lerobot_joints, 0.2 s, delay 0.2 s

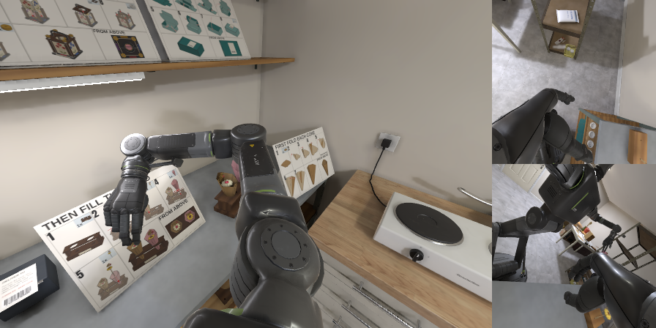R joints 102 75 -104 93 149 -90 -105, 345 -310 269, 1 36 -93, -47 83 31, 26, tips 15 26 124, 23 67 125, 6 68 125, -10 40 66, -22 39 60. L joints 87 97 -68 123 89 -84 133, 369 412 321, 50 -56 -66, -3 -77 64, 96, tips 15 12 123, 23 -104 125, 7 -106 126, -10 -41 66, -21 -39 60. Torso joints 388. Base. Head -76 31. Camera 12 -87 653, 20 -83 -52, -97 -24 0
{"right_j1.pos": 102.0, "right_j2.pos": 75.0, "right_j3.pos": -104.4, "right_j4.pos": 93.4, "right_j5.pos": 149.0, "right_j6.pos": -89.5, "right_j7.pos": -105.3, "right_grip.pos": 27, "right_thumb_x.pos": 15.1, "right_thumb_y.pos": 26.0, "right_thumb_z.pos": 124.4, "right_index_x.pos": 23.4, "right_index_y.pos": 67.0, "right_index_z.pos": 125.4, "right_middle_x.pos": 6.5, "right_middle_y.pos": 67.7, "right_middle_z.pos": 125.1, "right_ring_x.pos": -10.2, "right_ring_y.pos": 40.0, "right_ring_z.pos": 66.0, "right_little_x.pos": -21.7, "right_little_y.pos": 38.8, "right_little_z.pos": 59.7, "left_j1.pos": 86.9, "left_j2.pos": 97.1, "left_j3.pos": -68.4, "left_j4.pos": 122.6, "left_j5.pos": 88.9, "left_j6.pos": -83.7, "left_j7.pos": 133.5, "left_grip.pos": 100, "left_thumb_x.pos": 15.3, "left_thumb_y.pos": 12.1, "left_thumb_z.pos": 123.0, "left_index_x.pos": 23.4, "left_index_y.pos": -104.4, "left_index_z.pos": 124.8, "left_middle_x.pos": 6.8, "left_middle_y.pos": -106.4, "left_middle_z.pos": 125.6, "left_ring_x.pos": -9.8, "left_ring_y.pos": -40.6, "left_ring_z.pos": 66.4, "left_little_x.pos": -21.4, "left_little_y.pos": -38.9, "left_little_z.pos": 59.8, "t1.pos": 388.2, "forward.pos": 0.0, "left.pos": 0.0, "turn_left.pos": 0.0, "pan.pos": -76.2, "tilt.pos": 31.4}

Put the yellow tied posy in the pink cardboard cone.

{"right_j1.pos": 101.2, "right_j2.pos": 73.0, "right_j3.pos": -104.1, "right_j4.pos": 92.5, "right_j5.pos": 149.8, "right_j6.pos": -90.2, "right_j7.pos": -105.8, "right_grip.pos": 27, "right_thumb_x.pos": 15.0, "right_thumb_y.pos": 26.4, "right_thumb_z.pos": 124.2, "right_index_x.pos": 23.9, "right_index_y.pos": 66.9, "right_index_z.pos": 125.5, "right_middle_x.pos": 6.5, "right_middle_y.pos": 67.7, "right_middle_z.pos": 125.0, "right_ring_x.pos": -10.2, "right_ring_y.pos": 40.1, "right_ring_z.pos": 66.4, "right_little_x.pos": -21.3, "right_little_y.pos": 38.8, "right_little_z.pos": 60.0, "left_j1.pos": 86.8, "left_j2.pos": 97.1, "left_j3.pos": -68.5, "left_j4.pos": 122.5, "left_j5.pos": 88.9, "left_j6.pos": -83.7, "left_j7.pos": 133.4, "left_grip.pos": 100, "left_thumb_x.pos": 15.4, "left_thumb_y.pos": 11.8, "left_thumb_z.pos": 123.3, "left_index_x.pos": 23.9, "left_index_y.pos": -105.7, "left_index_z.pos": 124.3, "left_middle_x.pos": 6.8, "left_middle_y.pos": -106.5, "left_middle_z.pos": 125.6, "left_ring_x.pos": -9.8, "left_ring_y.pos": -40.6, "left_ring_z.pos": 65.9, "left_little_x.pos": -21.4, "left_little_y.pos": -38.9, "left_little_z.pos": 59.6, "t1.pos": 388.1, "forward.pos": 0.0, "left.pos": 0.0, "turn_left.pos": 0.0, "pan.pos": -76.2, "tilt.pos": 31.4}
